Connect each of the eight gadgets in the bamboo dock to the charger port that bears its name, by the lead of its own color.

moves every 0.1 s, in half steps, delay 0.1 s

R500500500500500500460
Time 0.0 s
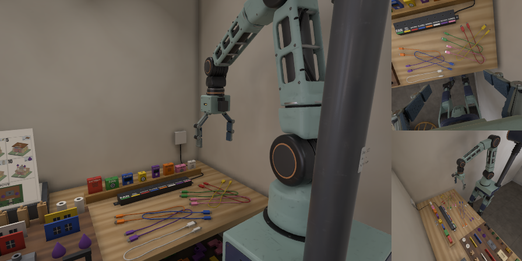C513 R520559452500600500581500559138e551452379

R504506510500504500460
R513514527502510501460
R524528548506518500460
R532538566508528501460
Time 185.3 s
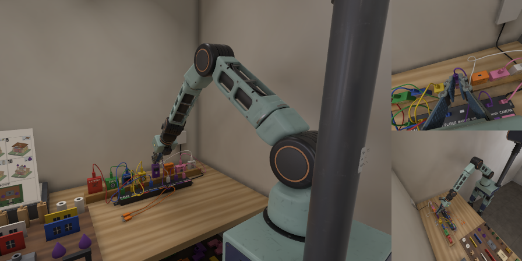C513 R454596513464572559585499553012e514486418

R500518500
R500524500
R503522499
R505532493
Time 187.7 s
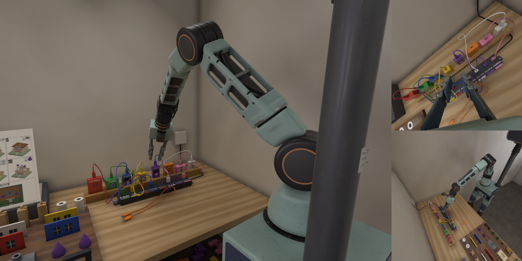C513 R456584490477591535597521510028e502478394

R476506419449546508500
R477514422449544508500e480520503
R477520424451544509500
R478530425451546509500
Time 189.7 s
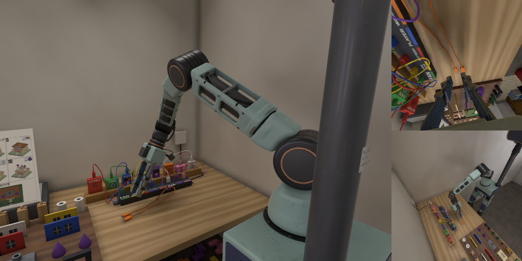C513 R444608453460585467562499422018e497496410

R490546503482496523500e512560556
R492544499482498523500
R492542499484498519500
R493538497490500513500
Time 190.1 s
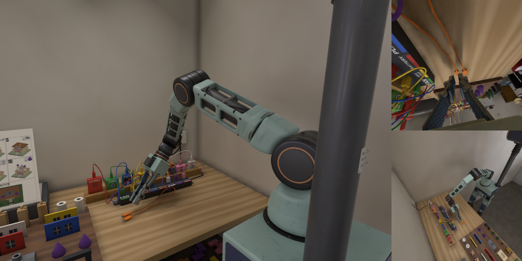C513 R442618453449573456564499424012e500509421

R495538496
R497526497499500502500
R498516499500500500516
R503508499
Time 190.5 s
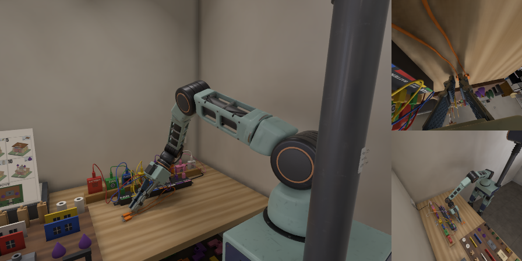C513 R441624452446571454564499424013e500514424

R502502494500500500509
R494500489
R484502485
R480502481
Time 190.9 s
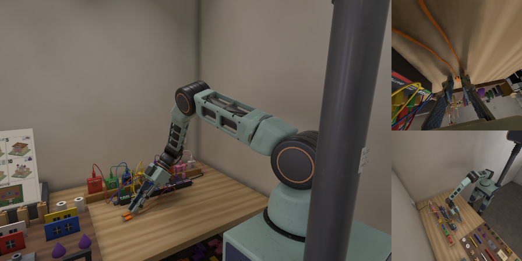C513 R441624451446571454564499424022e500514423

R479504483
R487504488
R495504496500500500478
hold
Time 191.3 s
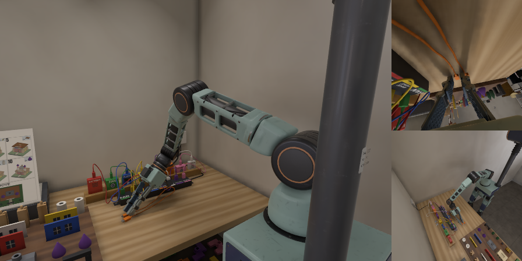C513 R437624448446571454564499424020e498513422

hold
hold
hold
hold
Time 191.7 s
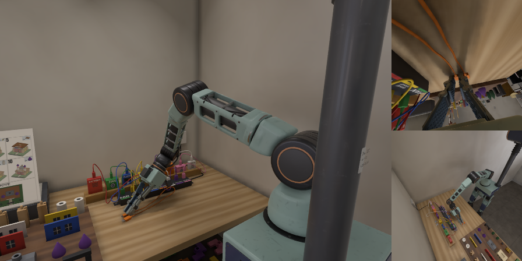C513 R437624448446571454564499424012e498513422

R500482500505498498500
R504460501510494497500
R512432507519486497500
R524418516527480496500e500424452
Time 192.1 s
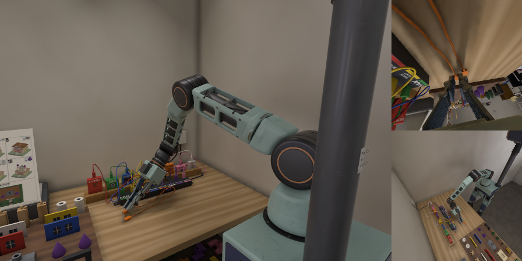C513 R438619448448574456567503426012e498509420

R536406527537476493500
R549404535542472493500
R561406542542470491500
R567412548544470492500
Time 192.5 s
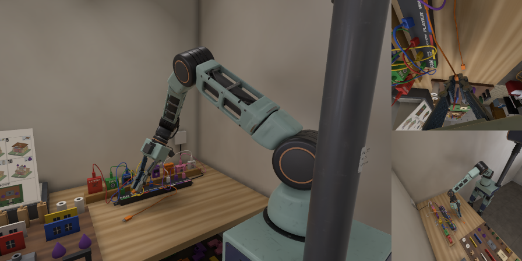C513 R447599455459586471580519442012e500491409

R569420553544468492500
R571426561544468492500
R571434571544470492500
R568440579547468491500
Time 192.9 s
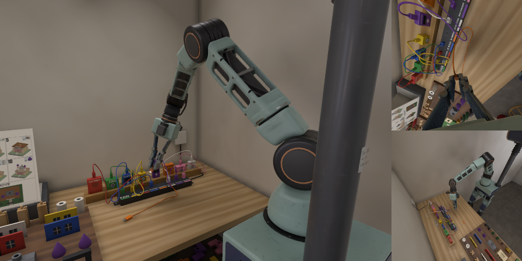C513 R464580469468595495592529474012e510473398

R562452592549468490500e523474481
R552466601549468491500e517486494
R542482611551466492500e515496510
R529498615551468492500
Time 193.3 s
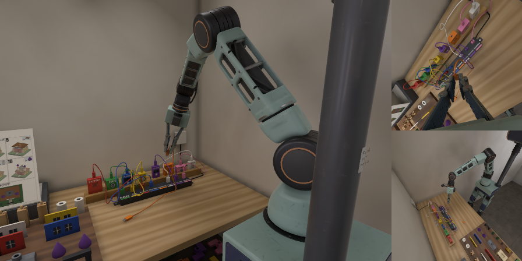C513 R475572490472593522596527509012e514470397

R510522614552468493500
R492546607552468493500
R478562592548470493500
R468570574543472496500
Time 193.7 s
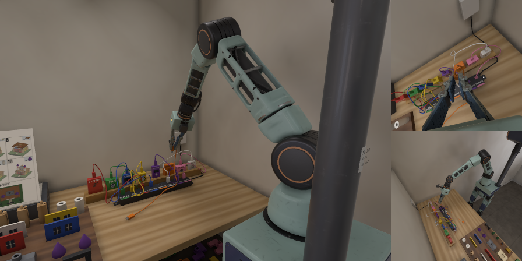C513 R475580513469582548591512539012e517475408

R470570555536478497500
R476562538529484499500
R484540524518490499500
R490522513508494501500
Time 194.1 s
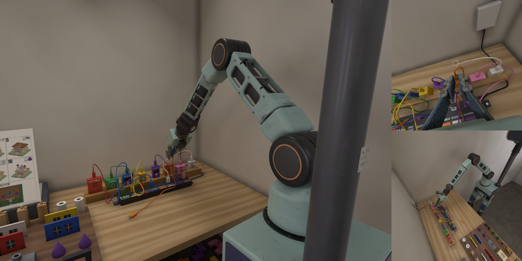C513 R470593521465573559586500552012e527482422

R492516503
hold
R500504500
hold
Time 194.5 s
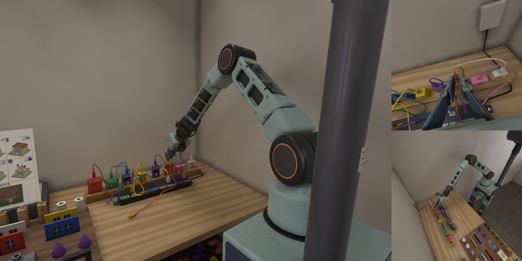C513 R469595523463571560585499553012e533486428

hold
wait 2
R499508497
R499516497
R500518500
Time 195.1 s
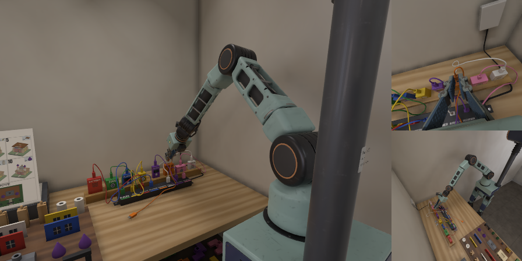C513 R469596522463571560585499553012e533487428

R500516500
R501516498
R503522497
R503530497e520520519
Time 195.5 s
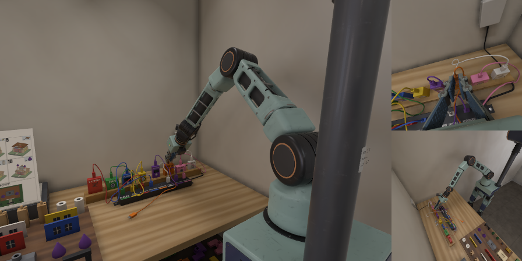C513 R469599522463570560585499553012e536489431

R504536495e516522519
R501532496e506516511
Re494510504
hold
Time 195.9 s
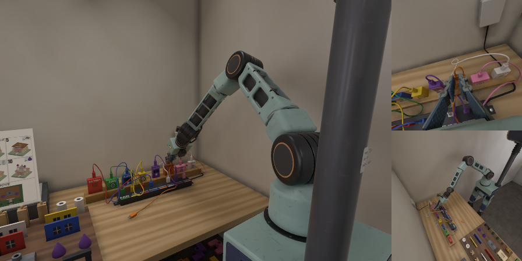C513 R469600522462569562585499553012e540492434

hold
R501514498
R499502502494500498516
R499498502
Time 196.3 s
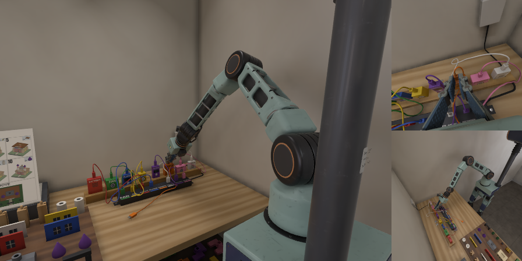C513 R469600522462570561585499553012e539491433

hold
hold
R500500500
hold
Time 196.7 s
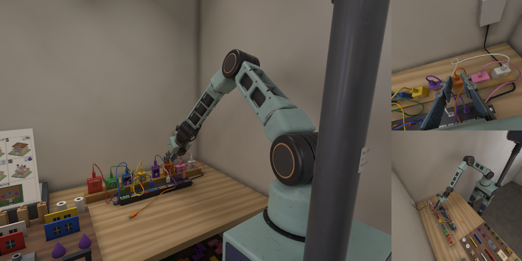C513 R469600523463571560585499553028e536490432

hold
hold
R507488488
R514474475498500499500
R514468469492504499500
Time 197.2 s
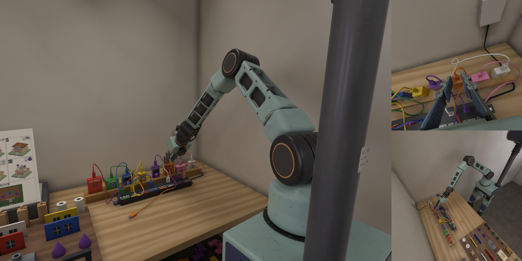C513 R470598521463571560585499553028e538487430

R511472468486510499500
R505468465483512500500
R503464465483512500500e396472411
R496468457477516499500e398488412
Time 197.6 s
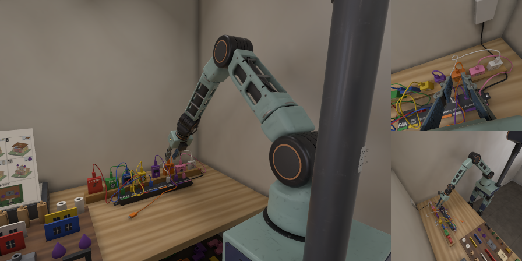C513 R472591514467577555588504547028e521478414

R488474448471520497500e408500422
R484476442467524496500
R476482430460528497500
R464490412451534498500
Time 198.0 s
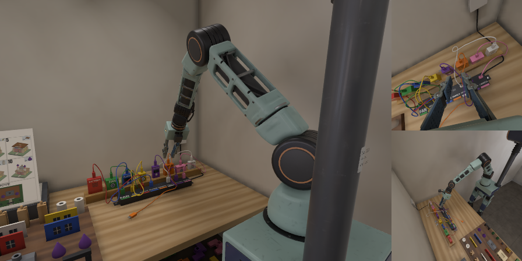C513 R470586504473586544593511534028e508478402

R455500402446538496500
R453510402444538495500
R453522402441538496500
R454532404442538499500
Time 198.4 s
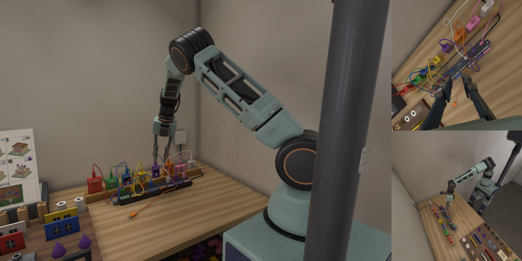C513 R462585485483597514599517503028e498483397

R455544407442538499500
R458554410442538499500e481562542
R465560426449532499500
R475558445457526500500
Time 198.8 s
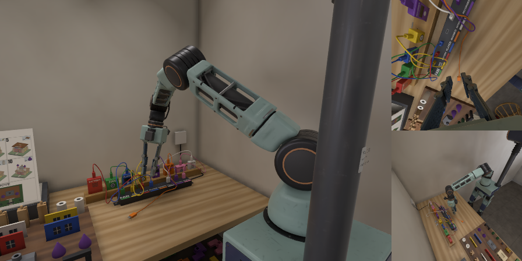C513 R452593465483596478595509469028e494494403

R486548466470520501500
R492536482483512500500
R497522492491504501500
R497512497
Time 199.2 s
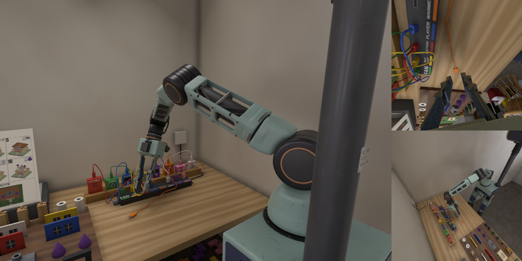C513 R448604456479589459589499454028e493505411

R500506500
hold
hold
R501502498500502500500
